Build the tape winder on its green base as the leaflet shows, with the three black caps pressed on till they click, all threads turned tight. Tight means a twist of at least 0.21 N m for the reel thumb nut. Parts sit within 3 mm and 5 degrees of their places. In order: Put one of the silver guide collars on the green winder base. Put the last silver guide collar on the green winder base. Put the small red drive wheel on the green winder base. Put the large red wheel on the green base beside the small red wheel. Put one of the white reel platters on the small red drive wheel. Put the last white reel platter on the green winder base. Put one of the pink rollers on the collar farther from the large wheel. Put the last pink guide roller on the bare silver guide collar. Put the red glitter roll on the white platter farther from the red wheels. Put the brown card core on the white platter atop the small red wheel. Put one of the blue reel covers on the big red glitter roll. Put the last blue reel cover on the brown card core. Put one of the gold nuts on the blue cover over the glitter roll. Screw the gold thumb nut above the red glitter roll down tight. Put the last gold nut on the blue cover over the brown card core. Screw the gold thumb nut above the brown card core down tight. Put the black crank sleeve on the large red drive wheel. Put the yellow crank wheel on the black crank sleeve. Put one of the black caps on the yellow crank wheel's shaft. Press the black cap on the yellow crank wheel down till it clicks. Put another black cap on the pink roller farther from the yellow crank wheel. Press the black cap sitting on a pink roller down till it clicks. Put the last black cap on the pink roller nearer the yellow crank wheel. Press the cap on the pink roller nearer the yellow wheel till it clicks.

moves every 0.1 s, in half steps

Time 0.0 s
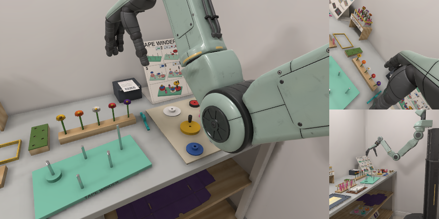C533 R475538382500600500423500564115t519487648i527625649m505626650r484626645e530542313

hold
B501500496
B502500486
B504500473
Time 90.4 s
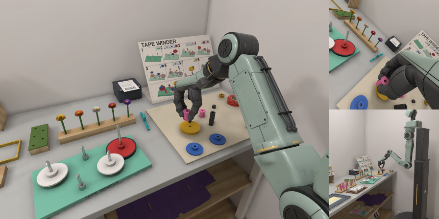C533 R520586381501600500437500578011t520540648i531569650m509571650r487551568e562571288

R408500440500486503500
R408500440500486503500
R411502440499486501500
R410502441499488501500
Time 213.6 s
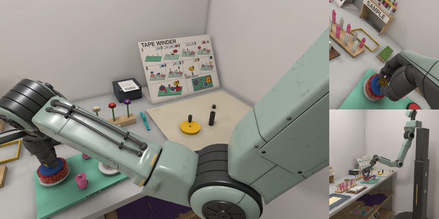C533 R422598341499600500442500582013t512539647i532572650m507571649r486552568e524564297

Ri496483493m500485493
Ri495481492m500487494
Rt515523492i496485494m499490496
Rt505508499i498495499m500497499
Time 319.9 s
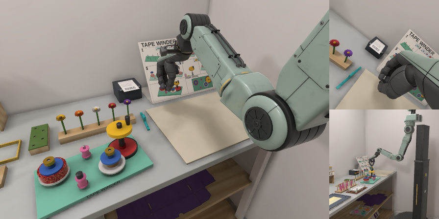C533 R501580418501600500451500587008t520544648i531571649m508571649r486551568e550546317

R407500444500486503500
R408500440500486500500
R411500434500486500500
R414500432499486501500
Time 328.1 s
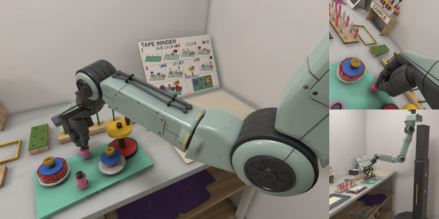C533 R439597360499600501422498563000t519548648i530559649m507564649r486549575e539548300

Rt502510497i499497499
R496508501t502510497i499496499
R500494500499500499500t502511497m500496499r500501499
R507474496t502512496i499496498m500496498
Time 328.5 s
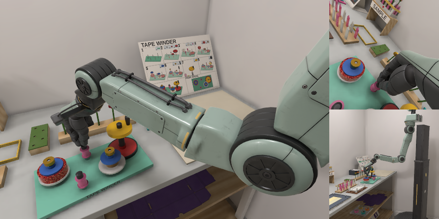C533 R439596359500600500422499563000t519550648i530560650m508563649r486549574e539548300

R526456484499500499500t502503499i500501500m501503500
R556448466t501483501i502518502m501520502r500499503
R575448457t501467502i502533501m500533502r500499505
R579450453t500464501i501534501m500526501r500499505
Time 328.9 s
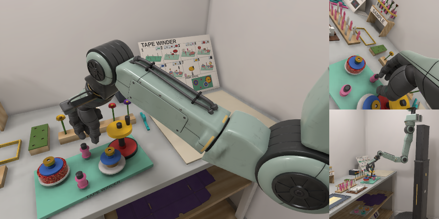C533 R451585352500600500422499563039t520528650i533584652m508588651r487549578e547550296

R573454456i498520499m500518500
R564458461i498510498m500508499
R553466469
R539476478
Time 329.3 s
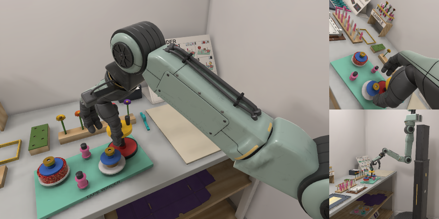C533 R464576344499600500423499563069t519512649i531600650m508600650r487548580e559552289

R523486487m500501500
hold
hold
hold
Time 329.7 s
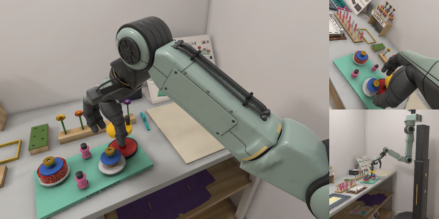C533 R466575343500600500422500563070t519512649i531600650m508601650r487548580e561552288

hold
hold
hold
hold
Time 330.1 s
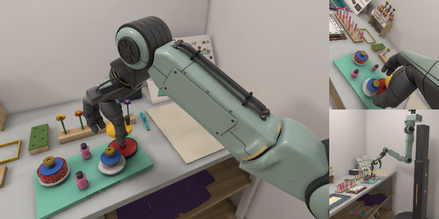C533 R466575343500600500422500563070t519512649i531600650m508601650r487548580e560552288

hold
hold
hold
hold
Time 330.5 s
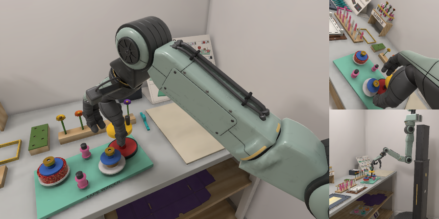C533 R466575343500600500422500563070t519512649i531600650m508601650r487548580e560552288

hold
hold
hold
hold
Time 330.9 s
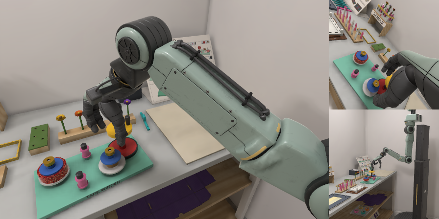C533 R466575343500600500422500563070t519512649i531600650m508601650r487548580e560552288

done
